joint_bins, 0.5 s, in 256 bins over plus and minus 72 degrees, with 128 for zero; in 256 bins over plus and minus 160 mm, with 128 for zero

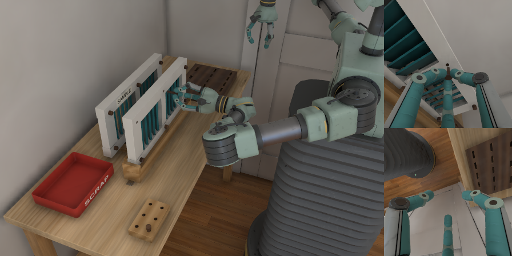R joints 121 55 -96 117 -108 123 -110, 394 -271 268, 0 0 -100, 64 -77 0, 62, tips 0 -39 147, 33 19 146, -34 20 147. L joints 77 35 -103 126 18 -116 -42, 596 130 195, 100 1 1, -1 0 100, 9, tips 0 13 145, 10 -5 146, -11 -7 146. Torso joints 342. Base. Camera 181 1078 847, 28 -74 -61, -93 -37 2

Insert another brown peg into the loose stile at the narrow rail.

128 128 128 128 128 128 128 112 128 128 128 128 128 128 128 128 128 129 128 127 125 127 132 128 21 128 128 128 128 128 128 128 128 128 128 128 128 128
